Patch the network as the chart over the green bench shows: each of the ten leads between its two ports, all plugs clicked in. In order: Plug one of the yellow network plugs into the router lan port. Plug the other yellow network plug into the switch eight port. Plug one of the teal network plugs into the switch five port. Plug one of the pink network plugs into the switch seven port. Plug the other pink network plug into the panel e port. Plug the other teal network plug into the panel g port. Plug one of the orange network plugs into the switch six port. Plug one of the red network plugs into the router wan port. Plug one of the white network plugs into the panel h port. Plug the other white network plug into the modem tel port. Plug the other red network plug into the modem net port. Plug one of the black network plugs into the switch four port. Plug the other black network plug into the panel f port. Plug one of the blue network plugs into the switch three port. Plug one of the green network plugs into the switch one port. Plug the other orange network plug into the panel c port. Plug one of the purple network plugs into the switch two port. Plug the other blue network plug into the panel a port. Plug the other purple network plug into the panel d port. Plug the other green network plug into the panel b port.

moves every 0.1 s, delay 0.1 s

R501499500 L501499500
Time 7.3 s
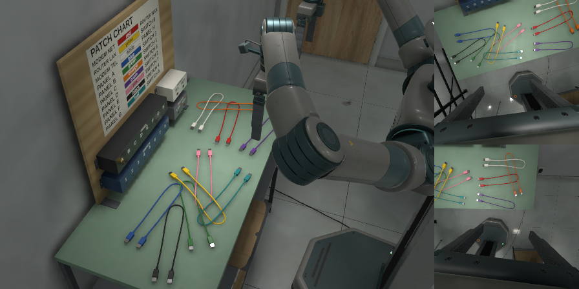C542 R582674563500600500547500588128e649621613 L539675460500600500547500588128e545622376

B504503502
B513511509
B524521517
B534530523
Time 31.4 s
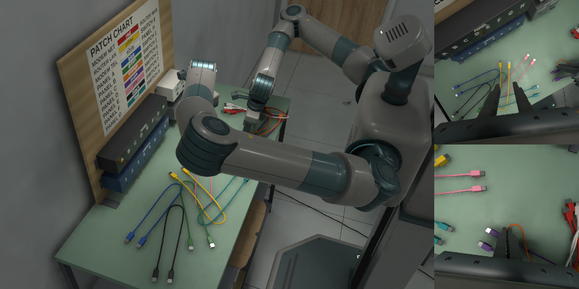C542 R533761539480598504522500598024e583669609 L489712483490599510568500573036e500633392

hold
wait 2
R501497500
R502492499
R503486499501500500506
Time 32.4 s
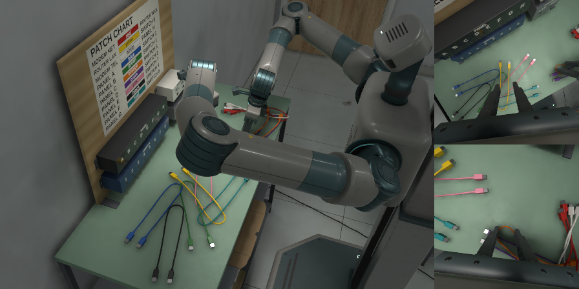C542 R534755539480598504522500598043e584665609 L489712483490599510568500573036e500633392

R498482500
R498487500
R500492500500500500500
hold
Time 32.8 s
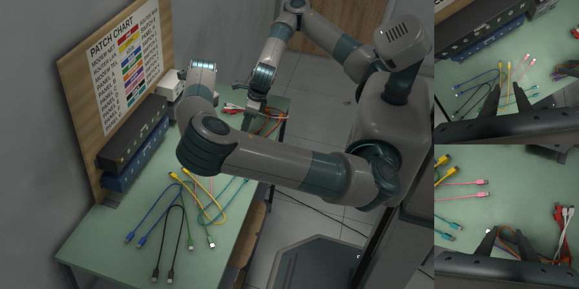C542 R533750539480598505523500597050e584662609 L489712483490599510568500573036e500633392

hold
hold
hold
R497495496500502501500 L502498493500500501500
R492490492501504502497 L502497484501500502500
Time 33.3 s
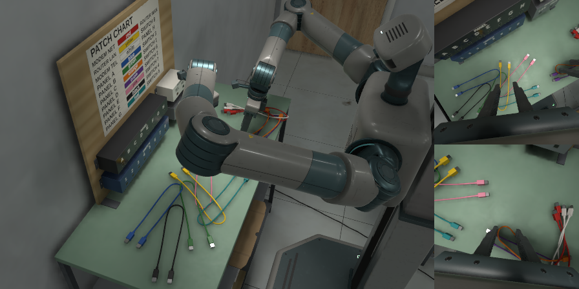C542 R533750540480598504522500597050e584662609 L489712483490599510568500573036e500633392

R483482484501508503500e478487482 L504494468502499503500
R473477475501513504500e466484471 L505491453504497504500
R463477465502517505500e454483460 L507488438505496505500
R455481458502520506495e446486449 L508487430505496506500
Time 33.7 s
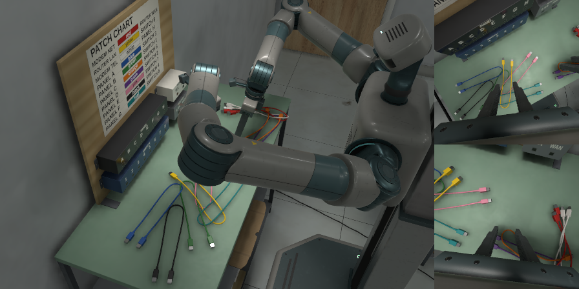C542 R527744535477597507532500595047e575657602 L490710473486598512567500575036e504633377

R449488453503521506500 L508486425505496506500
R446494451503521506500 L508486424505496506500e539516417
R446498450504521506500 L509486424505496506500e544522418
R446499450504522507495 L509486425505496507500e549528421
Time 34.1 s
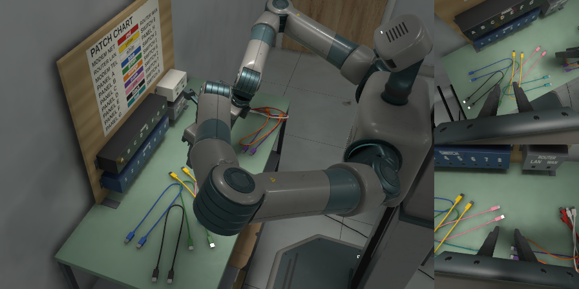C542 R510741520475595517553499585042e556654582 L491706449479596518563500577036e515638349

R447503451504522507500 L509487430504496506500
R449509453504521507500 L509488436503496505500
R454518458504518506500 L507490450502497504500
R460524465504516505500 L505493465
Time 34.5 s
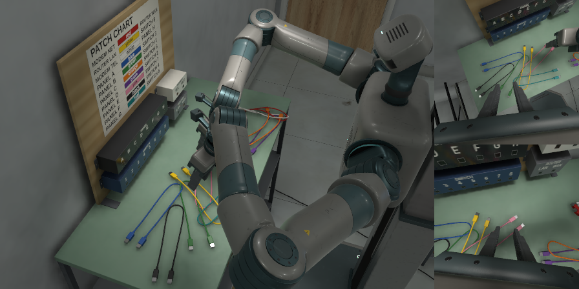C542 R492742505475593528572499569037e542658558 L493702426471593522560499580036e530649327

R471523475503511503500 L503495481
R481518484502507503500
R490511492
hold
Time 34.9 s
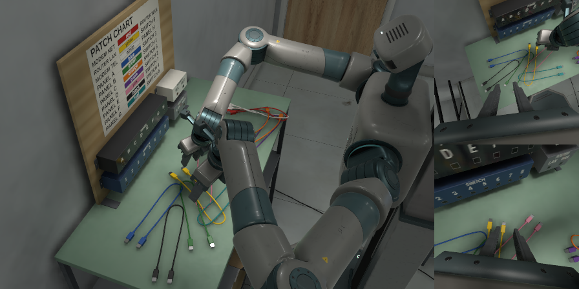C542 R483749496476591534580499559037e537663545 L494701419470593522559500581036e534652323

R499502499
hold
hold
hold
